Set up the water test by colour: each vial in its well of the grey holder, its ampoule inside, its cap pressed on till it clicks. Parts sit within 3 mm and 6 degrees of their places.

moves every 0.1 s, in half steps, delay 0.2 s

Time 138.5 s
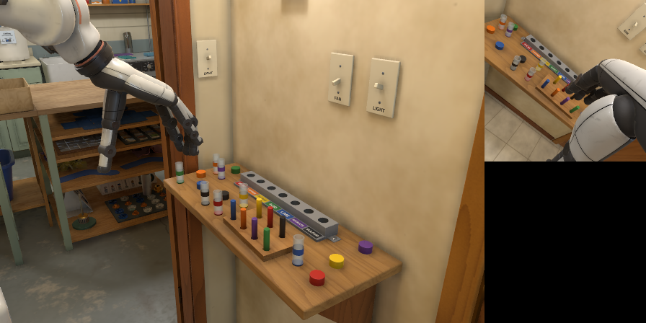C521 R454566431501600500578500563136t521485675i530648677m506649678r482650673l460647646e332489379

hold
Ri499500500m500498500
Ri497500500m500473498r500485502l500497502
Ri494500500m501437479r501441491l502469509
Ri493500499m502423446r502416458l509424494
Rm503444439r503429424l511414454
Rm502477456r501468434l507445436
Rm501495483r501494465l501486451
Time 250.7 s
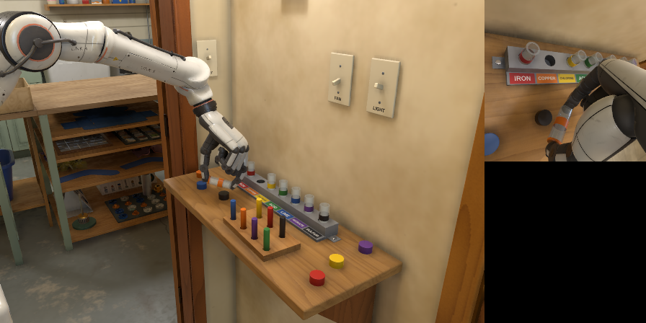C521 R484614506477597492596521482036t522526676i521604678m509564589r485560580l469560572e402514436

R493520475502528479500
R494520478503524482500
R494520484503518484500
R496518489502514490500
R498512495501508494500
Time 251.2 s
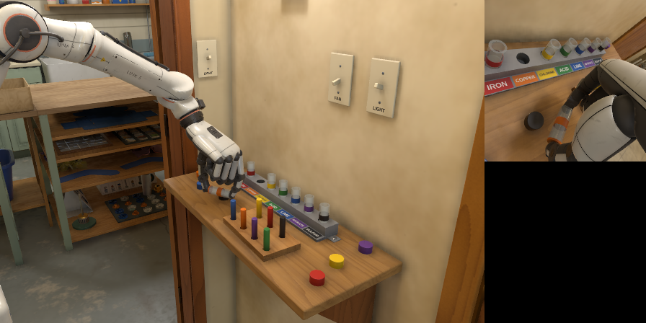C521 R484619500494600499591506459036t522526676i521604678m509564589r485560580l469560572e398510435

R499504497
hold
R499498497500500500500
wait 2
R499502497
R499508497501500498500
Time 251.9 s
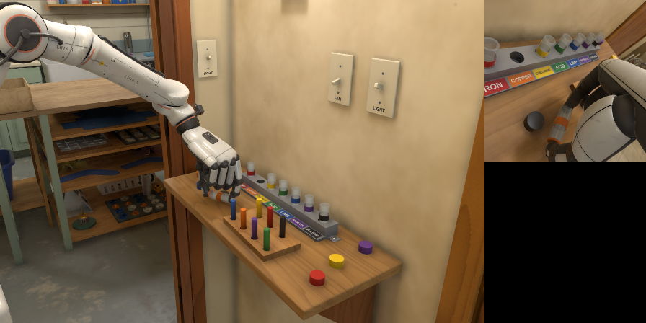C521 R484621500498600500589502454036t521526676i521604678m509564589r485560580l469560572e397510436

R499510497
R498508499
R498506499
R499504497
R501502498
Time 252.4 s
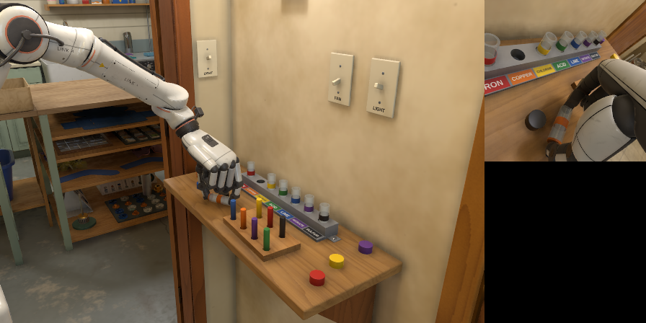C521 R484623500499600500589501454036t521526676i521604678m509564589r485560580l469560572e397511437

R501500498
hold
R499498497
hold
hold
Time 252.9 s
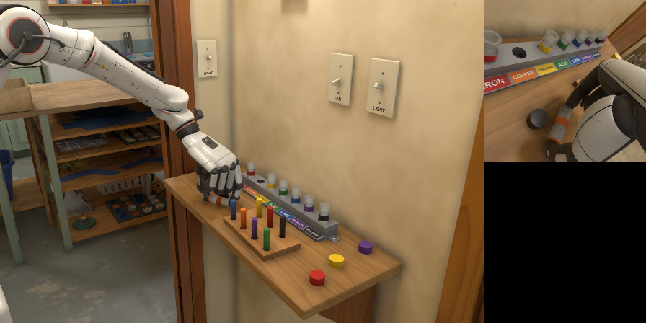C521 R484625500499600500589501454036t521526676i521604678m509564589r485560580l469560572e397511437

Rt501505500i500496500
Rt500501500i500499500
Rt500499500i500501500
Rt500498500i500501500
Rt500498500i500502500
Rt500497500i500502500
Rt500494500i500508500m500499504r500499502l500499502
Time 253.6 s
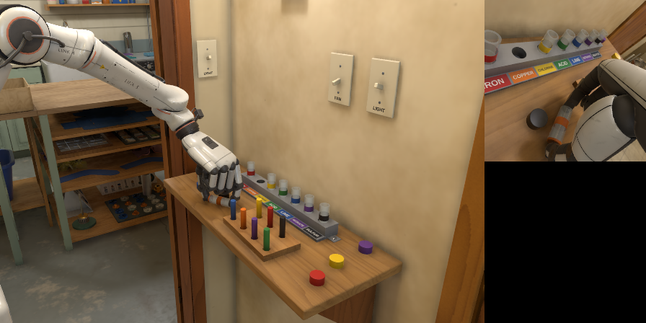C521 R484625500499600500589501454038t522525677i521606678m509564589r485560580l469560572e397511437

Rt500492500i501512500m500498509r501496505l501497507
Ri501512500m500497511r500498508l501498505
Ri500505500m500499510l501498507
Ri499500500m500500507r500500504l501499506
Rm500501504r500500503l501498504
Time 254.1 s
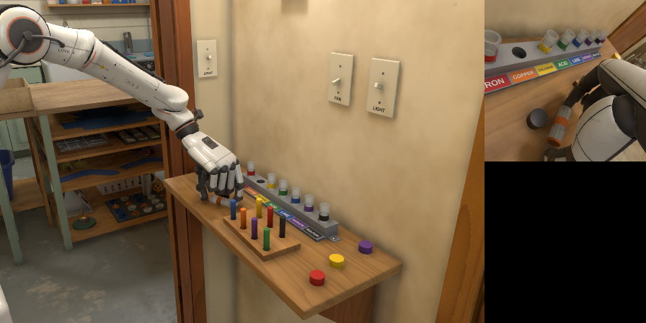C521 R483625500499600500589501454052t521517677i522618678m509562598r486557585l469557578e397511437

Rr500500503l501500502
Ri500499500m500500501r500500503l501500502
Rr500500503
Rr500500503
hold
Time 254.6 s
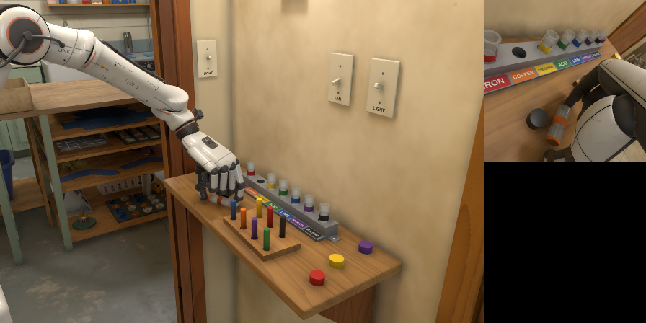C521 R484625500499600500589501454053t521515677i521618678m509562605r486557591l470556584e397511437

R499492497t500504500i500496500
R499470497t500510500i500490500
R501452498499500502500t500512500i500488500
R501452498498498506500t500511500i501488500
R503466499497496512500t500510500i501489500
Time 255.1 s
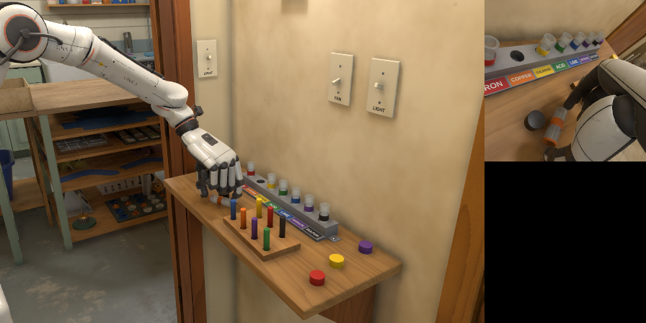C521 R483621500499600500589501454043t522522677i521611678m509561605r486557594l470556585e397510436

R505478498496492520500t500508500i500495500
R508484497494486528500t500503500i500496500
R510488498497482533500t500499500i500499500
R509490499499482532500t500503499i500495499m500500498r500500498l500500498
R510490498502482531500t500500499i499500500m500501500r499500500l500499500
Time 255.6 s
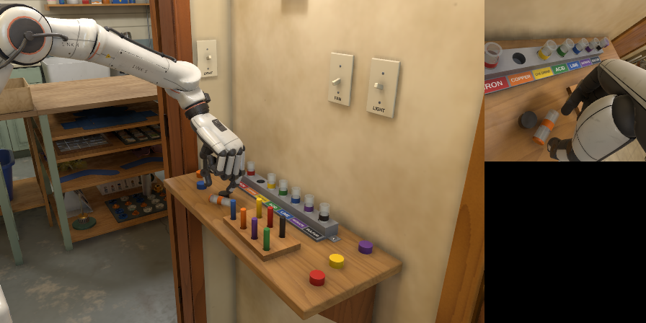C521 R484613499481598495591515461026t521534677i522600678m509561605r486557594l470556585e399511435

R511490496504480530500t500504499i500497499m500500499r500500499l500500499
R511492494507478529500t500506499i500495499m500500496r500501496l501501497
R511494494510478528500r500500496l501501496
R511496494512478527500m500500495r500500496l501501496
R511496494516476524500t499495501i499505501m500500503r500500503l500500503
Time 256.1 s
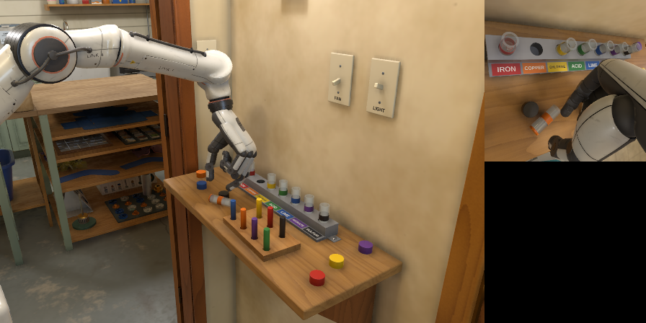C521 R485611499455589491588542480019t522538675i522595677m509562602r486558591l470556582e409519435

R513498495518476523500i499505501m500499505r500500503l500500502
R514500493521476522500t500495501l500500502
R512502492523476518500m500501503r500500502l500499502
R511502494524476515500
R509502493527478514500
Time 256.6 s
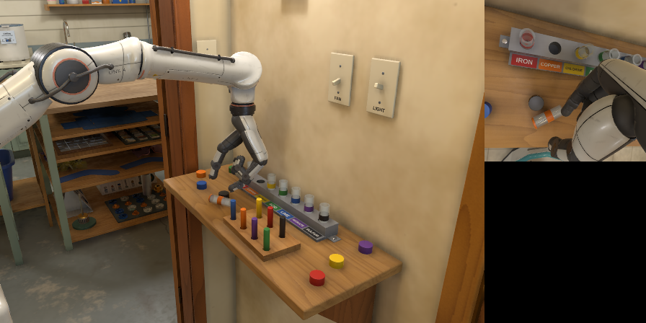C521 R488610498439578492578562508023t521535676i521598678m509560604r486557592l470556583e419528433

R509504493528478512500
R509504493529478508500
R508506492531478505500
R508506492530480502500
R508504492530482500500
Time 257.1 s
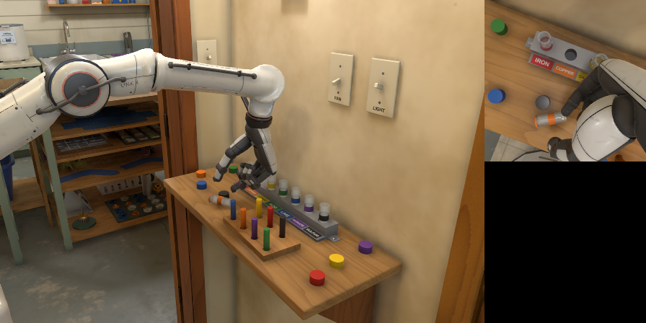C521 R490611497432573495567564537024t521534676i521598678m509562605r486557593l469555585e426533428

R506504492531482498500
R506506492531482494500
R506506492533484490500
R503504493533486490500
R501506492532486487500
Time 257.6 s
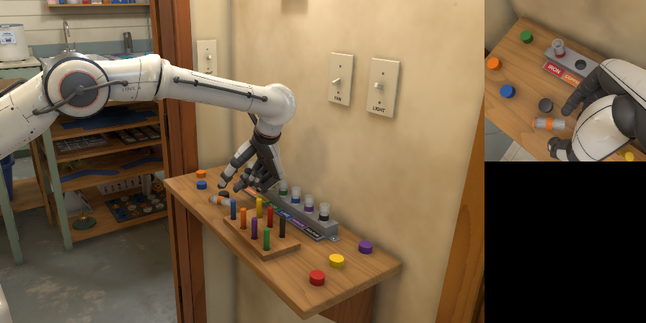C521 R493613496434575503556546569024t521534676i521598678m509562605r486557593l469555585e429531422

R501508492530488485500
R502508490529490482500
R501510492528490481500
R501508494525492482500
R498508495519494486500
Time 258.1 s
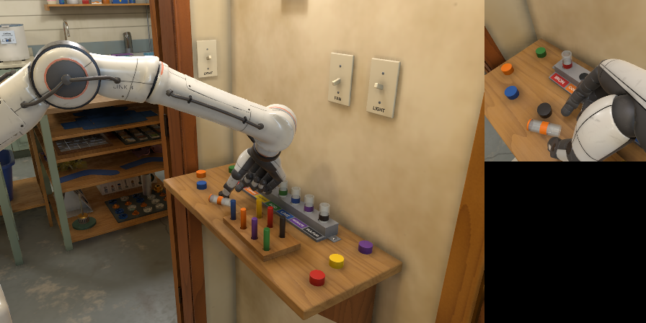C521 R494615495443580516551519584024t521534676i521598678m509562605r486557593l469555585e428526415

R497504497513498490500
R497504497507500494500
R497502497503500497500
hold
hold
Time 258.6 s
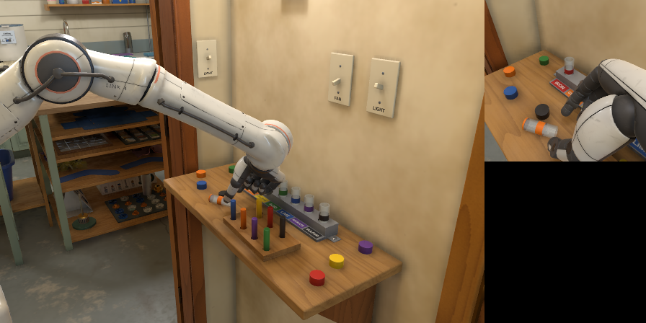C521 R495618495452583526548500588024t521534676i521598678m509562605r486557593l469555585e427523412

hold
hold
R497498501
hold
R497498501
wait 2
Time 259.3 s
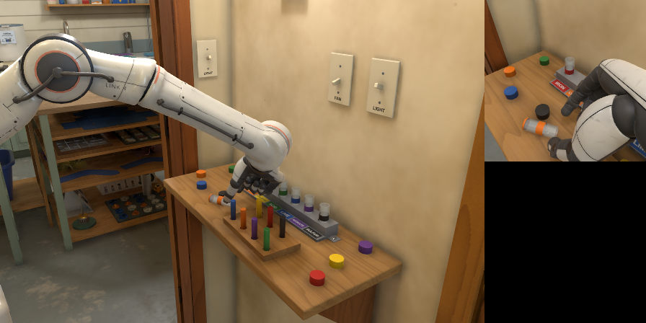C521 R495618495452584527547499588024t521534676i521598678m509562605r486557593l469555585e427522412

hold
R498500499
R496504500
R493508501
R492508503
R493506501
R493506501
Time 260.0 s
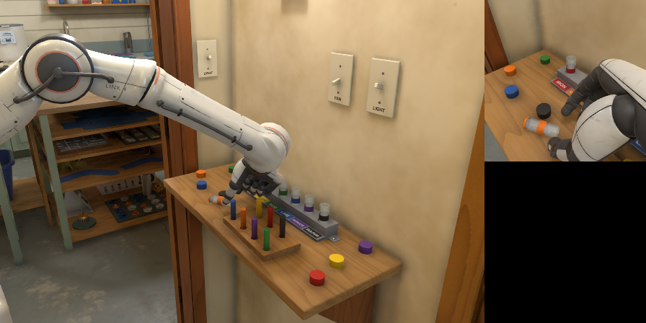C521 R494619495452584527547499588024t521534676i521598678m509562605r486557593l469555585e427522413

R493506501500498500500
R493506501
R493506501
R493508501
R493508501
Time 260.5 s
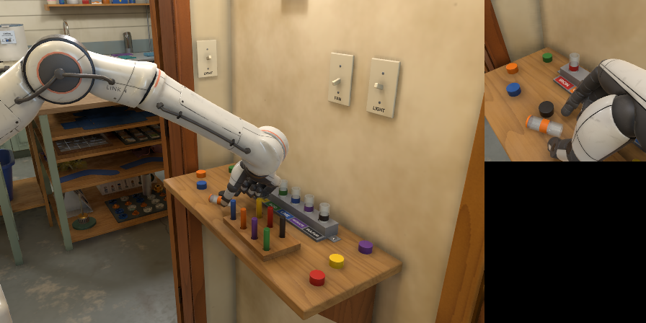C521 R493622496452584526547499588024t521534676i521598678m509562605r486557593l469555585e427523413

R493506501
R495506502
R495506502
R493506501
R493506501
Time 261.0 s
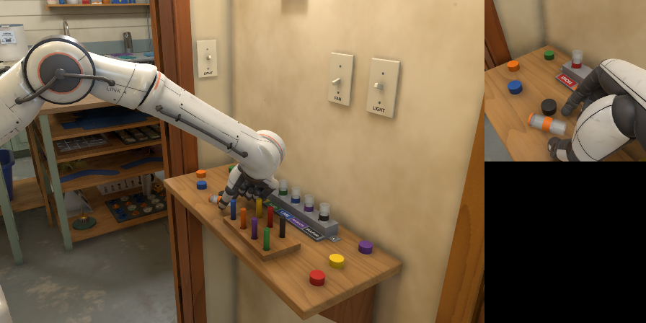C521 R491624497452584526547499588024t521534676i521598678m509562605r486557593l469555585e427523414

R493504501
R498498499
hold
hold
hold
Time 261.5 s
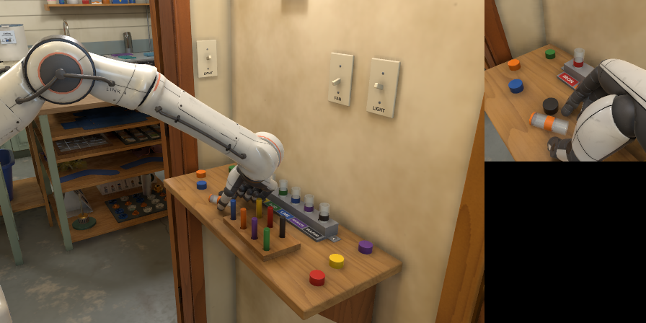C521 R490625497452584526547499588024t522535676i521598678m509562605r486557593l469555585e427523414

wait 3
Rt499504500i500496500
hold
Rt500504500
Rt500504500i500496500
Ri500496500
Rt500503500i500496500
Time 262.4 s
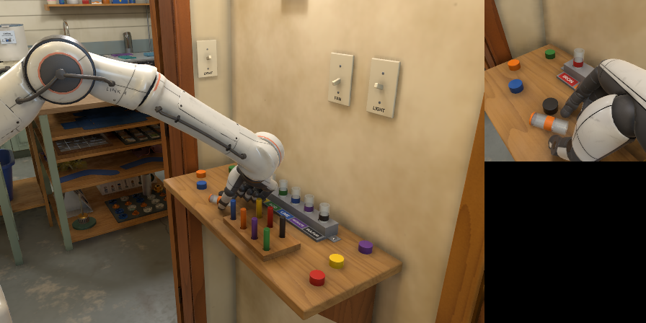C521 R490625497452584526547499588018t522538676i522595678m509562605r486557593l469555585e427523414

Rt500503500i500496500
Rt499504500i500496500
Ri500496500
Rt499504500i500496500
Ri500496500
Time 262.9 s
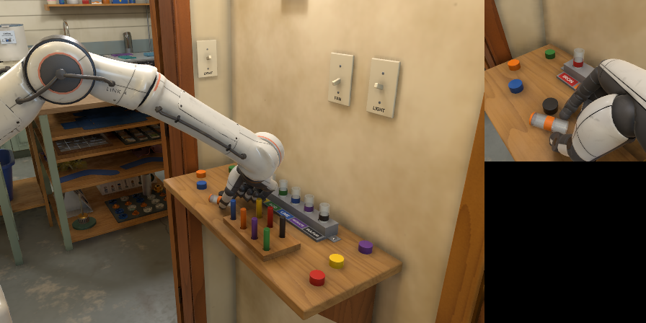C521 R490625497452584526547499588010t522543676i522589678m509562606r486557593l469555585e427523414

Rt499500500i500499500
Rt500504499i501496499m500500499r500500499l501500499
Rt500507498i501493498m500499495r500500496l501501496
Rt500505499i500495499
Rt500505499i500495499m500500495r500500496l501501496
Rm500500495r500500496l501501497
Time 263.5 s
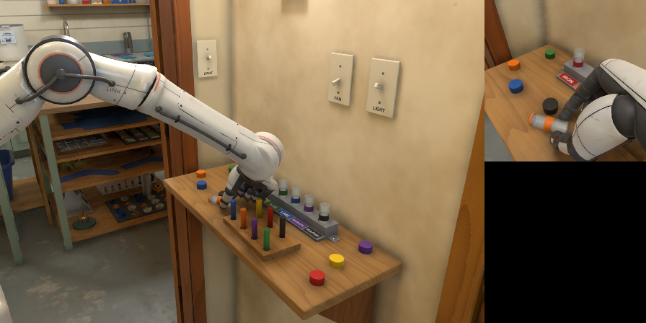C521 R490625497452584526547499588007t522545676i522586678m509562603r486557591l470556582e427523414

Rr500500496l500501497
Rm500500496r500501496l500501497
hold
Rm500501497r499502498l500500498
R498488499
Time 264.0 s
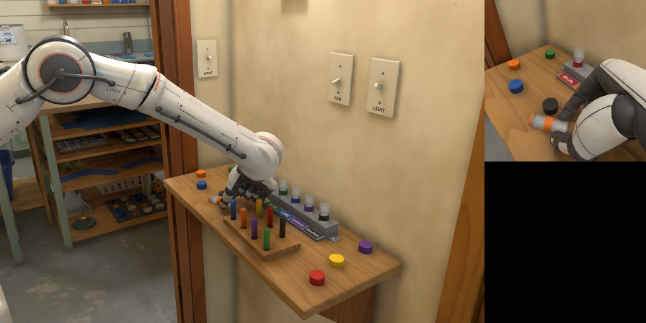C521 R490625497452584526547499588007t522545677i522586678m510562596r486558585l470558577e427523414

R498474499
R500468500496498500500
R499470502486496503500
R501476507477492503500t501506498i501495498r500501499
R502478510471488503500t501507498i501493498m500500498r500501498l501501499
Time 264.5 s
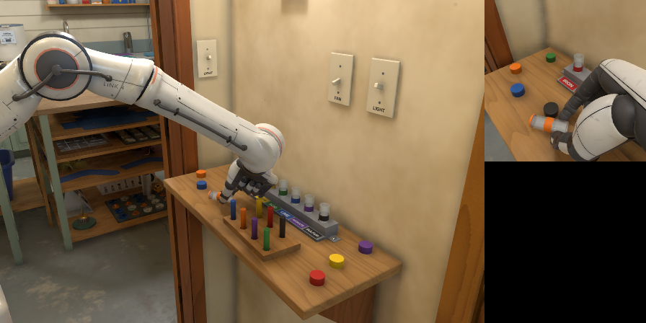C521 R490620497451584524546502589008t521545677i522586678m510563594r486559584l469557576e426522414

R504482511466488498500t501509498m500501497r500501497l501501498
R503482512465490496500t501509498i501491498m500501496r500501497l500501498
R503482514464492493500t501510498i502490497l500501498
R503484514463492490500t501511497i502489496r500501498
R503484514464492489500
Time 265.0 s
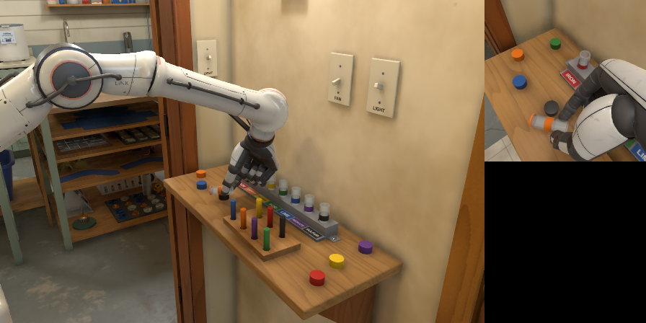C521 R491615498450587494538528588008t522546676i522586678m510564591r486560581l469559574e426527421

R503484514467494486500i501490497m499500499
R502484516468494484500
R502484516467494479500
R502488516468496478500
R501488513472496475500
